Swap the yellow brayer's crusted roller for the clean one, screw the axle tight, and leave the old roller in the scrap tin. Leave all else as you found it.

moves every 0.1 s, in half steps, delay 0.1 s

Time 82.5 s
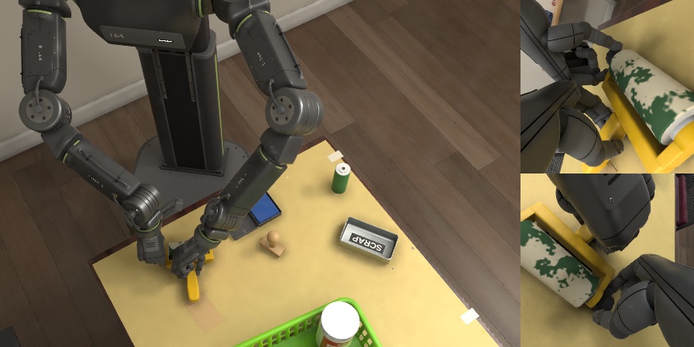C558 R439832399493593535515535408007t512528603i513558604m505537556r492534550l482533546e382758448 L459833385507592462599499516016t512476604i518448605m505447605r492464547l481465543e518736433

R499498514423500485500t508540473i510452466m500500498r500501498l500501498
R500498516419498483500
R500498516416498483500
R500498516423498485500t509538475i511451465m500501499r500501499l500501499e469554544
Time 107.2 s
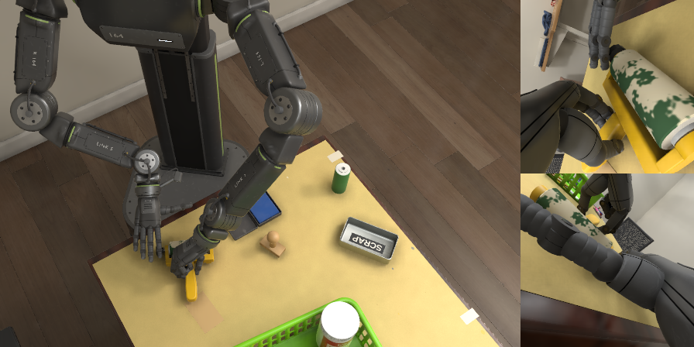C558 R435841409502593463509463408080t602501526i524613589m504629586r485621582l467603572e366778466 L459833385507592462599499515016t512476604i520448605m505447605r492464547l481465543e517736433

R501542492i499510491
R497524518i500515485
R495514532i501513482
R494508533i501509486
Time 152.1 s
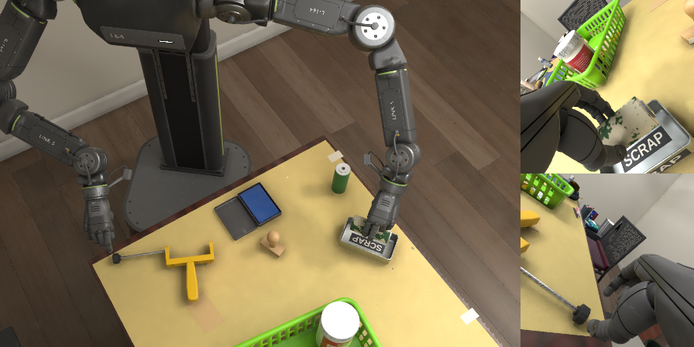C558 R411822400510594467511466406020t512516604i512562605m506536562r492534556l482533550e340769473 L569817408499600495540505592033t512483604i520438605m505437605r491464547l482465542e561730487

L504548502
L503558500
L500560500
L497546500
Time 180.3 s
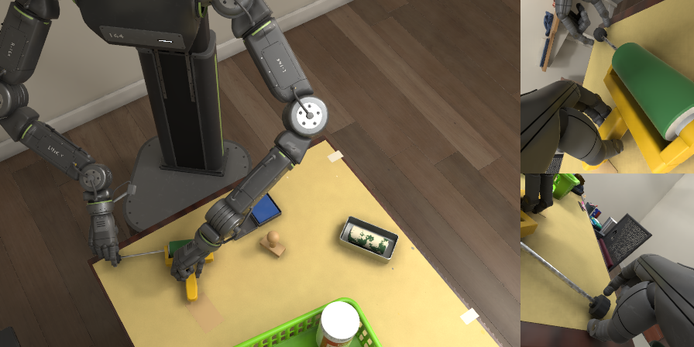C558 R412834396509594467512466407021t513516604i512563605m506536562r492534556l482533550e346773472 L459833384505592462599500515017t512476604i519446605m505445605r492465548l482466544e526763452

hold
R500502500t500502500i500498500
Rt500507500i500492500
Rt500504500i500494500
Rt500505499i501494499m500500499r500500499l500500499
Rt501510498i502490497m500500497r500500497l500500498
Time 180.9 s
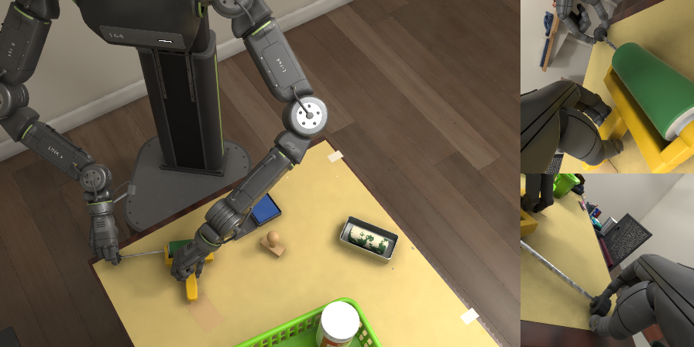C558 R412834396509594467512466407013t513521604i512558605m506536562r492534556l482533550e347773472 L459833384505592462599500515017t512476604i519446605m505445605r492465548l482466544e526763452

Rt501515496i502486496
Rt501514497m500500497l501500498
Rm500500497r500500498l501500498
Rr500500498
Rm500500497r500500498l500500498
Rr500500498l500500498
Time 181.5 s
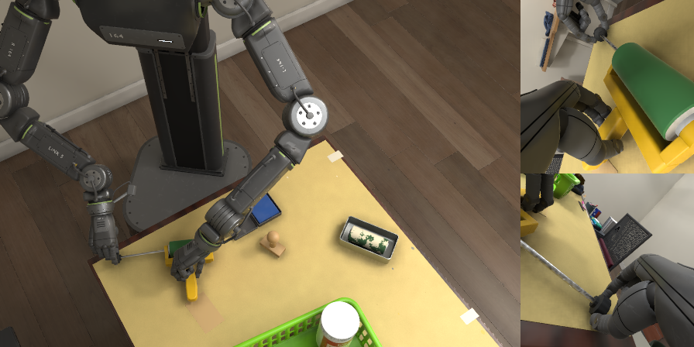C558 R412834396509594467512466407010t513523604i513556605m506537558r492534552l483533547e347773472 L459833384505592462599500515017t512476604i519446605m505445605r492465548l482466544e526763452

hold
Rm500500498r500500498l500501498
hold
R501494502499500506500
R501488502497500513500m500501498r500501499l500501499
R504480505496500521500
R505474506496500529500
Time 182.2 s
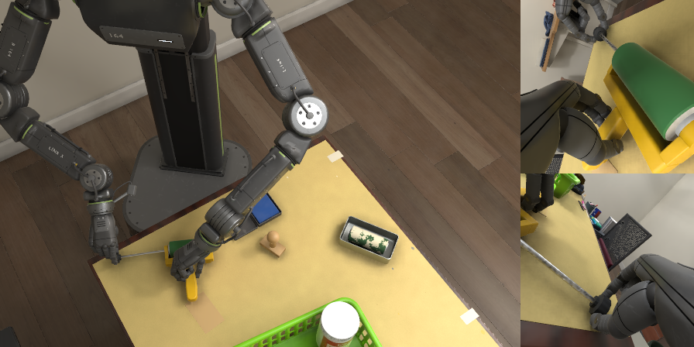C558 R412834396508594467512466407010t513523604i513556605m506537554r492533549l482534544e347773471 L459833384505592462599500515017t512476604i519446605m505445605r492465548l482466544e526763452

R508476506496500527500
R509482505498500520500r499501499
R508490504499500511500
R507494502
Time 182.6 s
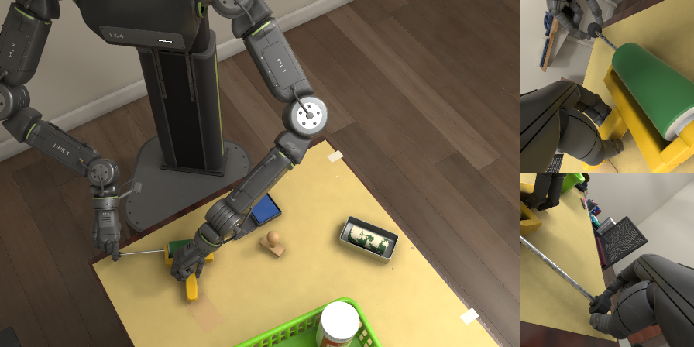C558 R413830396495593465517466408011t513523604i513556605m506538552r492534548l482535543e348772469 L459833384505592462599500515017t512476604i519446605m505445605r492465548l482466544e526763452

hold
hold
hold
R501500502
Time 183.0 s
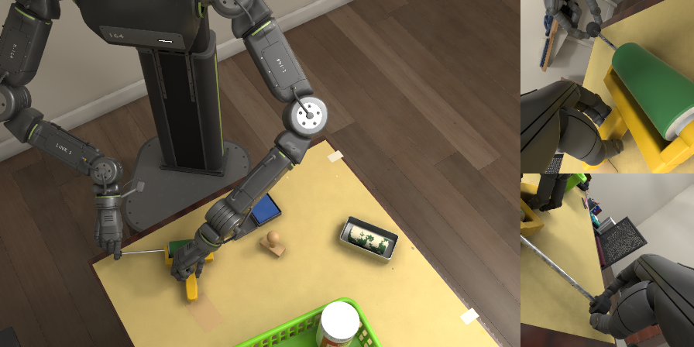C558 R413829397493593464518466408011t513523604i513556605m506538552r491535547l482535543e349772469 L459833384505592462599500515017t512476604i519446605m505445605r492465548l482466544e526763452

hold
Lt504471487m500514494r500499499l500499499
hold
R500504500501500494500
R500508500501500489500
R503514500503500482500
R507516502504500479500e498504507
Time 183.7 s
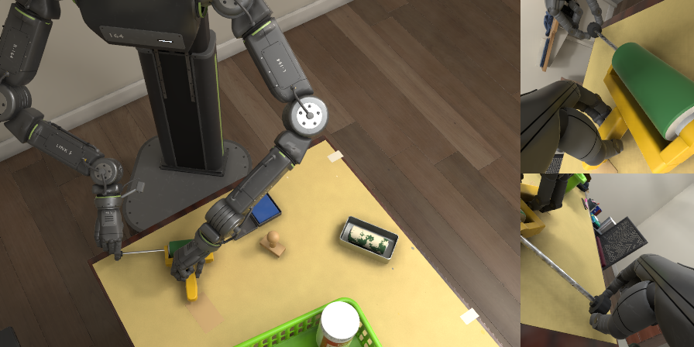C558 R414830397494593465517466408011t513523604i513556605m506538552r491535547l482535543e349773469 L459833384505592462599500515017t512475604i519446605m505445605r492464547l481465543e526763452

R507514502503500482500
R507508502
hold
R504500502
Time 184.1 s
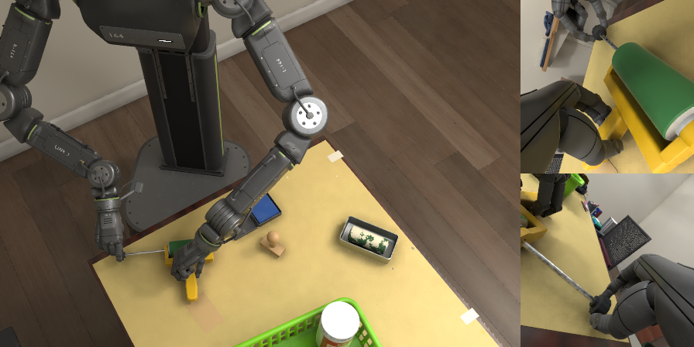C558 R415832397504594466514466407011t513523604i513556605m506538552r491535547l482535543e349773470 L459833384505592462599500515017t512475604i519446605m505445605r492464547l481465543e526763452

R501500502499500498500
hold
hold
R500500500
